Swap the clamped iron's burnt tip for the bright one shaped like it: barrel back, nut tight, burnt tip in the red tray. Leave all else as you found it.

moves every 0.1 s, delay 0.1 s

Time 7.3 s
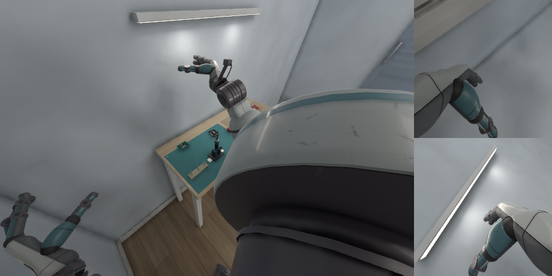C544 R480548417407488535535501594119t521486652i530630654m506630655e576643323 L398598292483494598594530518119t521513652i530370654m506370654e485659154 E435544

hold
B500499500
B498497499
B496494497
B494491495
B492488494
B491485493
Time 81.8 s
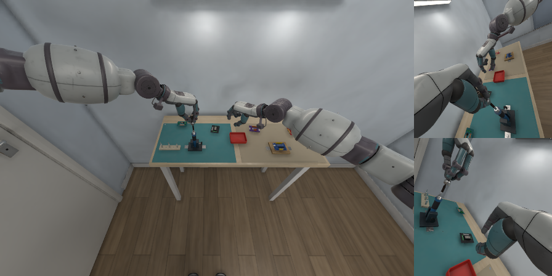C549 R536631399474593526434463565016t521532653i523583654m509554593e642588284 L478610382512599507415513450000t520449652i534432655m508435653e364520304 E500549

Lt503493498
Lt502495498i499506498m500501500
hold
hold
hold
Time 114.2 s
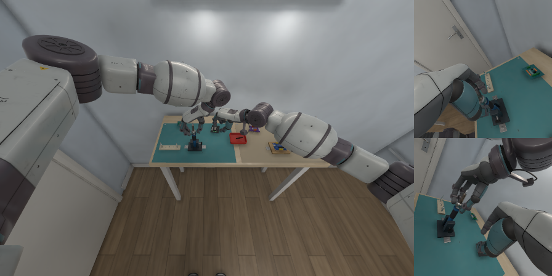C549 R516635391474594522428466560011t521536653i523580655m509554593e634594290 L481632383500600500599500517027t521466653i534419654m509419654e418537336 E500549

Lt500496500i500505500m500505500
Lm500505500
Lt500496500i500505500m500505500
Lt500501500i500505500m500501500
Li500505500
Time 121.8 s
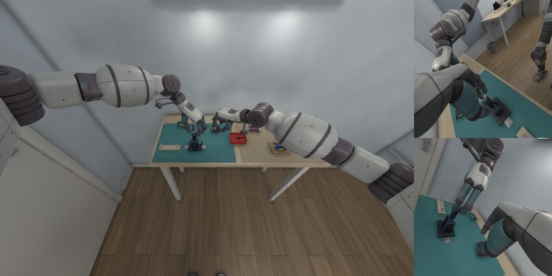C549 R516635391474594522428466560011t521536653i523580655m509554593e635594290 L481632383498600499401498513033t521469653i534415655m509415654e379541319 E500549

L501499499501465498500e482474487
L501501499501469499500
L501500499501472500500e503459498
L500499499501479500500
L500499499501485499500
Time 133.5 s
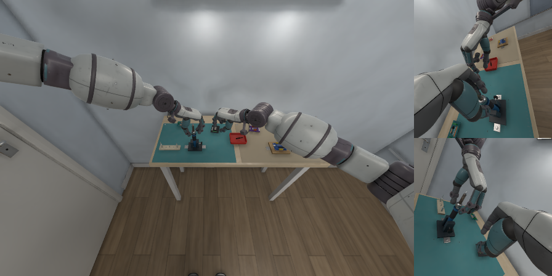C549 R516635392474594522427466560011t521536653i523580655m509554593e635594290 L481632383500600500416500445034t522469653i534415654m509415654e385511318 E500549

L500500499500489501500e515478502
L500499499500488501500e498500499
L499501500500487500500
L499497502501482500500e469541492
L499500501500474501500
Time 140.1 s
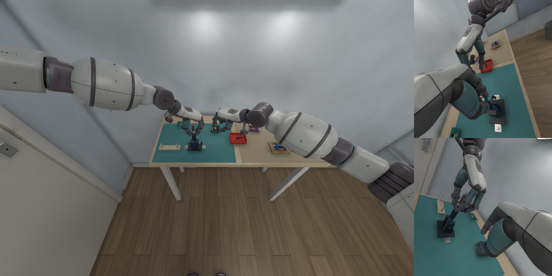C549 R516635391474594522428466560011t521536653i523580655m509554593e634594290 L481632382499600501406500467014t522462653i533430654m509425654e375527315 E500549

L499499504499526499500e500535503
L500499504499531499500e508533508
L500500504500538499500e517531513
L500499504500545500500e529525519
L500499505499550500500t496489497i499506498m500505499e542518525
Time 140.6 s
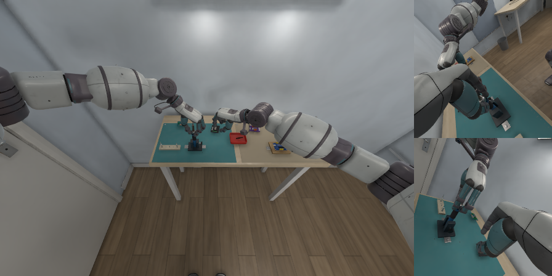C549 R516634391474594522427466560011t521536653i523580655m509554593e635594290 L480632382500600501405500532014t522460652i533429655m509424654e381544320 E500549

L501500505499552500500e549512527
L502500504499553500500e553506526
L502500503499554501500e555502524
L502500503499554501500e554498521
L503500503500553501500
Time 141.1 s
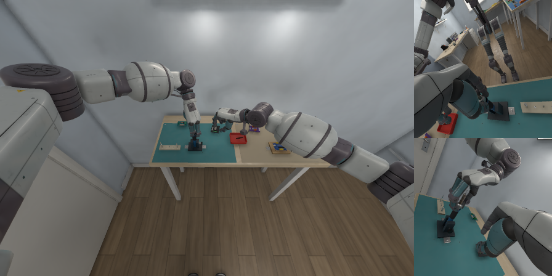C549 R516635391474594522427466560011t521536653i523580655m509554593e635594290 L480632383502600500475500597013t520460652i534429655m509423655e406547332 E500549

L503500502500553501500e541491513
L502500501500554501500t499491498m500508497
L503500501501554501500e526485507
L503499500501545501500
L502500500500525502500
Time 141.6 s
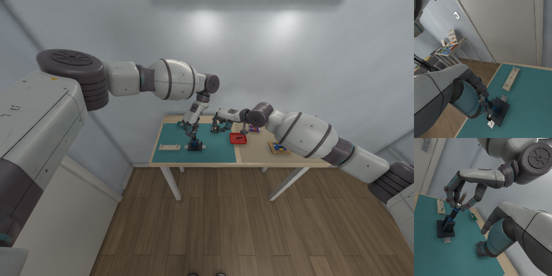C549 R516634391474594522428466560011t521536653i523580655m509554593e634594290 L480632383501600500565499576013t520460653i534430654m509423655e420541337 E500549

hold
hold
Lt500491497i499504498m500506497
L501500500500499500500t500496499i500502499m500503499
Lt500501500i500499500m500500501
L501500500500498500500m500499500
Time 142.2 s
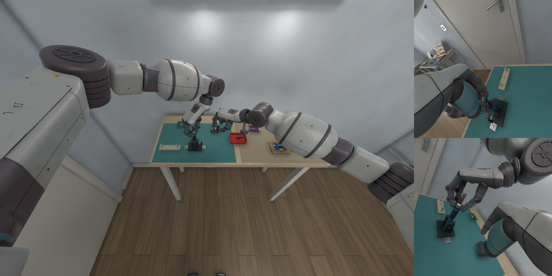C549 R516635391474594522428466560011t521536653i523580655m509554593e635594290 L480632383500600500570500572014t520460653i534430654m509423655e421541337 E500549

L501500499500497500500t500501500i500499500
L500500499500494500500t500501500m500499499
L500500500500487500500t500503500i500498500m500498500e499502500
L501500500500478500500t500507500i500492500m500495500
L501500500501464500500t501508500i500485500m500493500e489509497
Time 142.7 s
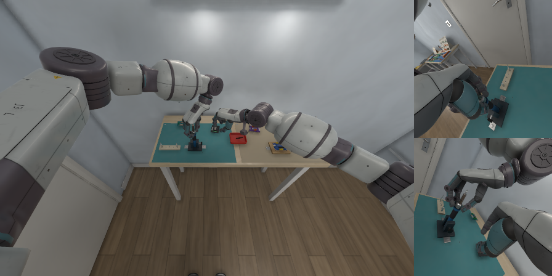C549 R516635391474594522428466560011t521536653i523580655m509554593e635594290 L480632383500600500558500582020t519464653i534427655m509420655e420543337 E500549

L499500500500451500500t501505500i499486499m500496499
L498499500500446500500t501501500i499494500m500499500e469511492
L498501499500445500500t501499500i500501500e462507489
L499499500500444500500
L500498500500444499500e449502480
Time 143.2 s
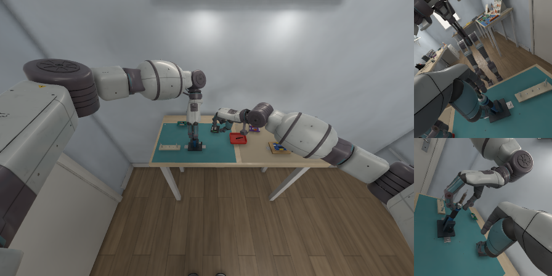C549 R516635391474594522428466560011t521536653i523580655m509554593e635593290 L481632383498600501469499595034t521469653i534414654m509415655e404547331 E500549

L500500499500445499500e446497476
L500499499501445499500e446493473
L499499499501447498500e450489472
L499499499501451498500
L500499499501457499500e470479480
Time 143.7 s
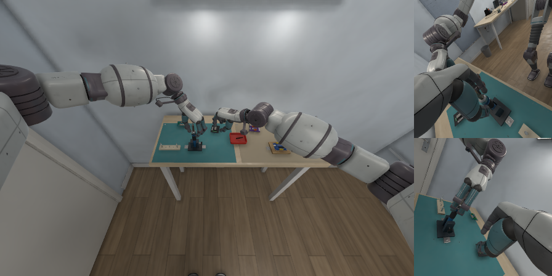C549 R516635391474594522428466560011t521536653i523580655m509554593e635594290 L481632383498600500403498524033t521469653i534415654m509415655e379542319 E500549

L501499499501465499500e482473487
L501499500501469499500
L501501499501471499500e501461497
L500500499501478500500
L500499499501485500500
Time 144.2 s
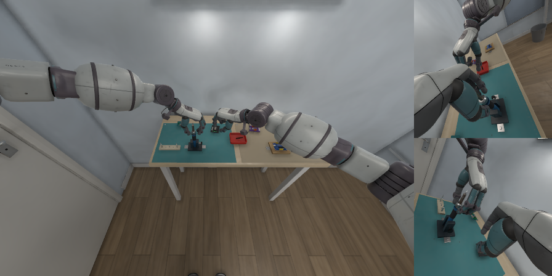C549 R516635391474594522428466560011t521536653i523580655m509554593e635594290 L481632383500600499407500462033t521469653i534415654m509415655e377524315 E500549

L500501499500488500500
L500500500500489500500e520464505
L499500500501489501500e525462506
L500500500500489501500
L500499499500488500500e516480503
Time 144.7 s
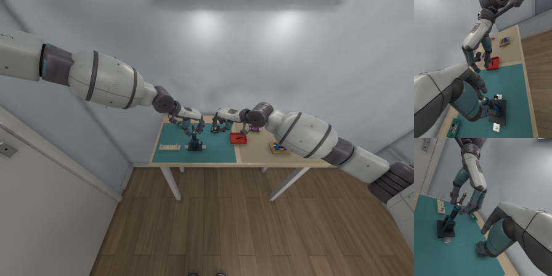C549 R516635391474594522427466560011t521536653i523580655m509554593e635594290 L480632383500600500417500444033t521469653i534415654m509415655e384510317 E500549

L500500499500488500500e501498500
L500500500500488500500
L499501500500483501500e470541493
L499499501500475501500
L499499502501469500500
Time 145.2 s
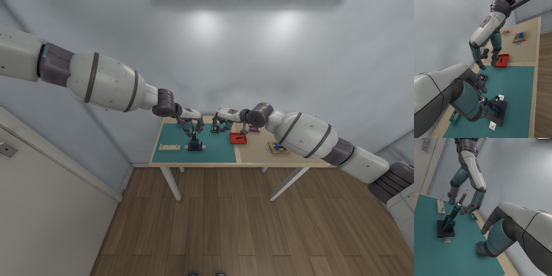C549 R516635391474594522428466560011t521536653i523580655m509554593e634594290 L481632382499600499434499425033t521469653i534415654m509415655e381514316 E500549

L500498502501465500500e495528502
L501499501501458501500e511520511
L501500501501452501500e524515518
L501501500501448501500
L501501500500446502500e543512526
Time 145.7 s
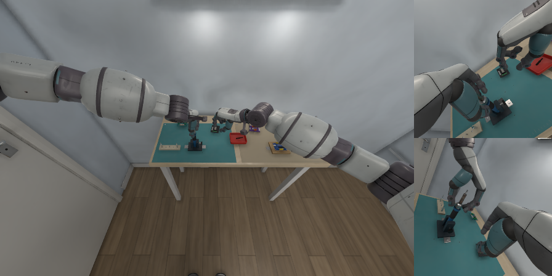C549 R516635391474594522427466560011t521536653i523580655m509554593e635594290 L480632383501600500500500400033t521469653i534415654m509415655e381528319 E500549

L501502499499445502500e550512527
L501500500499445503500e550511524
L501501499499445503500e549511521
L501500499499445502500e544514517
L501502498498445502500e541511514
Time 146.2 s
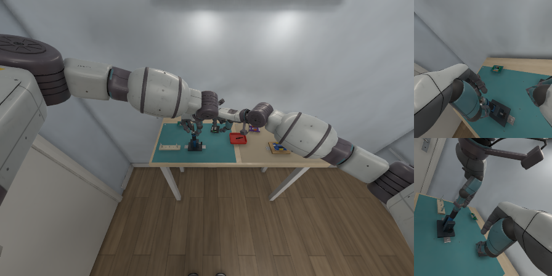C549 R516635391474594522428466560011t521536653i523580655m509554593e634594290 L480632383502600501586499449033t521469653i534415654m509415655e404535331 E500549

L500501499498448502500e538499511
L501499500498468502500
L502499499498489501500
L501501498499498500500
hold
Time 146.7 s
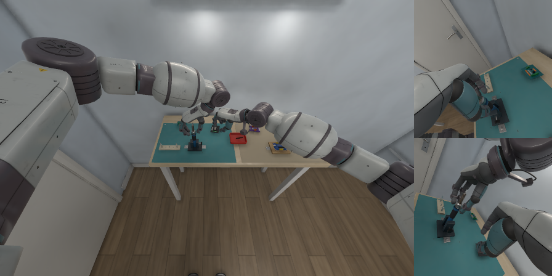C549 R516635391474594522428466560011t521536653i523580655m509554593e634594290 L480632383500600500599500517033t521469653i534415654m509415655e417538336 E500549

hold
Lm500503500
Lt500496501i500504501m500506500
Lt500496500
Lt500495500i500505500m500506500
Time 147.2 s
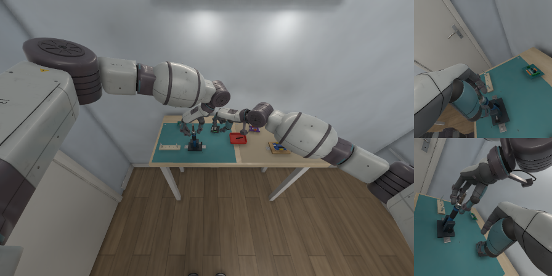C549 R516635391474594522428466560011t521536653i523580655m509554593e634594290 L481632383500600500599500517030t521468653i534416655m509418655e417538336 E500549

Lt500495500i500506500m500506500
Li500506500m500506500
Lt500501500i500506500m500501499
Li500507500
Li500507500
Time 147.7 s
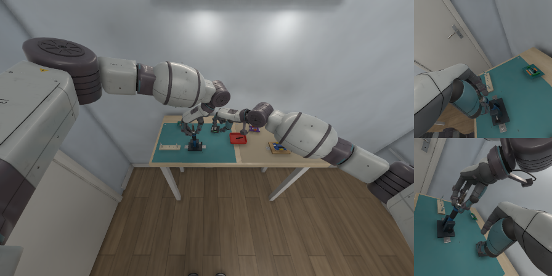C549 R516635391474594522428466560011t521536653i523580655m509554593e635594290 L481632383500600500599500517018t521464653i534426655m510424655e418538336 E500549

Li500507500
Lt500497500i499503499
Lt501492499i499504498m499504499
Lt501488497i498506497m499506498
Lt501491498i499505498m500505498
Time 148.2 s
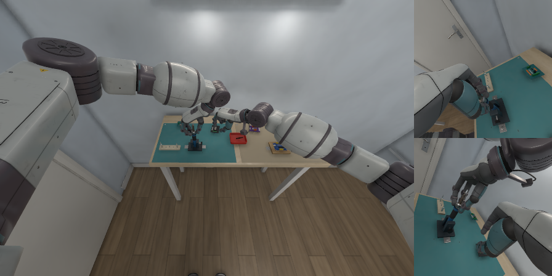C549 R516635391474594522428466560011t521536653i523580655m509554593e635594290 L481632383500600500599500517014t521462653i534431655m509424655e418538336 E500549

L500500500500504500500
L500500500500522500500e494487498
L500500500500542499500
L500499500500552499500e475475491
L500500499500553499500t500490497i498505498m499505498
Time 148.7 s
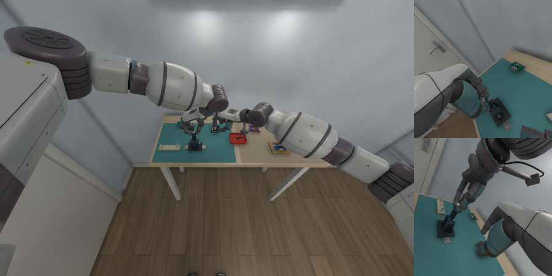C549 R516635391474594522428466560011t521536653i523580655m509554593e634594290 L480632383500600500597500474014t522462653i534431655m509425654e414533335 E500549

L500500499501553499500t500489497i498506498m499505498e463479485
L499500499501554499500t499488497e459481482
L499500499500554499500m500505498e457483479
L499500499500553498500
L498500500500553498500e456491475
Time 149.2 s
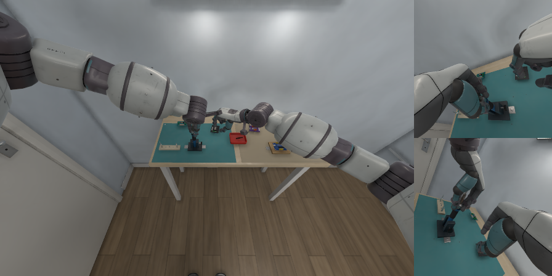C549 R516635391474594522428466560011t521536653i523580655m509554593e634594290 L481632383498600500520500402013t522462653i533431655m509425654e391522324 E500549

L498500500500553498500e464488477
L498500500499549498500e477482482
L498501500499545498500e495473490
L498501501499535498500
L498501502499521498500
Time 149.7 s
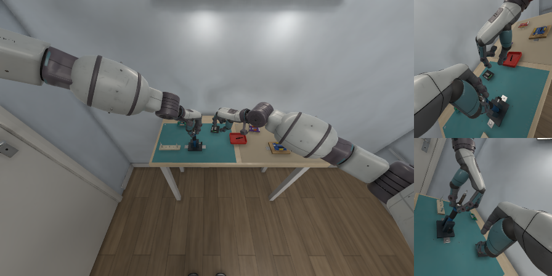C549 R516635391474594522427466560011t521536653i523580655m509554593e635594290 L481632383499600500438500422013t522461653i534430655m509425654e385509318 E500549

L498501502499511499500
L498501502499508499500t498489496
L498501501499508499500e517483503
L498501502499508500500e510491502
L498501502500508500500e502500501
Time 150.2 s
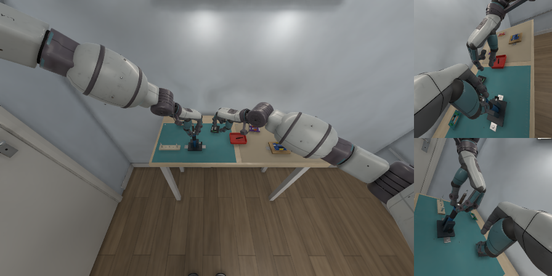C549 R516634391474594522428466560011t521536653i523580655m509554593e634594290 L481632382500600500424500435013t522462653i534431655m509425654e392501319 E500549

L498501502500508500500e494509500
L499501502500509500500e485518498
L499500502499509500500
L499500502499509500500
L499500503499509499500
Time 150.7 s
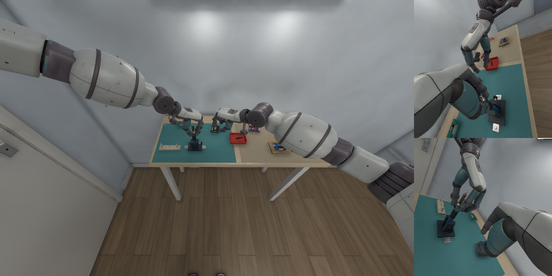C549 R516635391474594522428466560011t521536653i523580655m509554593e634594290 L481632383499600500414500449013t522462653i533431655m509426654e383513317 E500549

L499500503500513500500t497488497i499506498
L499500503500520500500
L498500503499524499500
L498499503499525499500e495539500
L499499504499529499500
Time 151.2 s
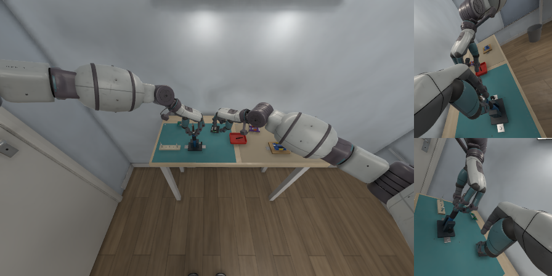C549 R516635391474594522427466560011t521536653i523580655m509554593e635594290 L481632382499600500401499484013t521462653i534431655m509425654e375535315 E500549

L499500504499537499500e517530513
L499500504499544499500e528524519
L500500504500549500500e539518524
L500500504500552500500e547512526
L501500504499553500500e553507527
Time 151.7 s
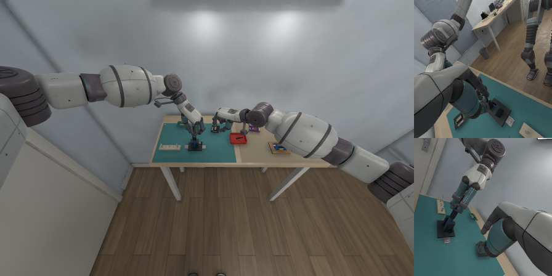C549 R516634392474594522427466560011t521536653i523580655m509554593e635594290 L480632382501600501416500555013t521461653i534430655m509425654e385546322 E500549

L501500504499553501500e555503525
L501500503500553502500e553499522
L501500503500554502500e550495518
L502500502500554501500
L502500502500553501500e535489510
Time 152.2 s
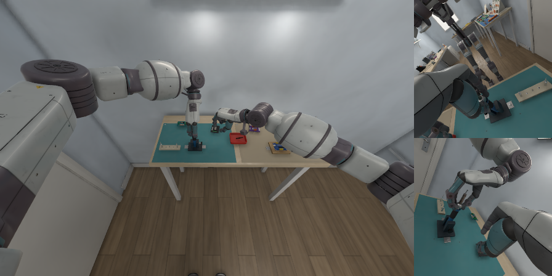C549 R516635391474594522427466560011t521536653i523580655m509554593e634594290 L480632383501600500501500600013t520460653i534429656m509424654e410547334 E500549

L501501502500553501500
L501500501500549501500e519484505
L501500501501529502500
L501500500501510502500
L501500500
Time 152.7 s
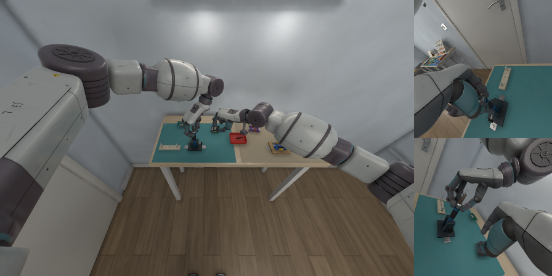C549 R516635391474594522428466560011t521536653i523580655m509554593e634594290 L480632383500600500570500571013t519461653i534430655m509424654e421541337 E500549

L501500500500500500500
Lt500493498i499505498m500505498
Lt500498500i500501500m500501500
L501500500500499500500t500501500i500499500m500499500
hold
L500501500500498500500t500501500i499499500m500499500
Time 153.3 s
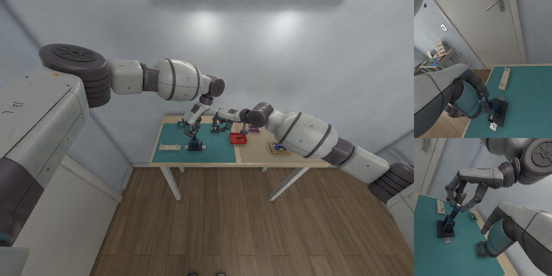C549 R516635391474594522428466560011t521536653i523580655m509554593e635594290 L481632383500600500569500572016t519462653i535429655m509423655e422541337 E500549

L500500500500497500500t500501500
L500500500500494500500t500503500i500497500m500497500
L500501500500486500500t501507500i500490499m500492499
L500501500500476500500t502507500i500483499m500491499e495508499
L500500500500462500500i499487499m500495500
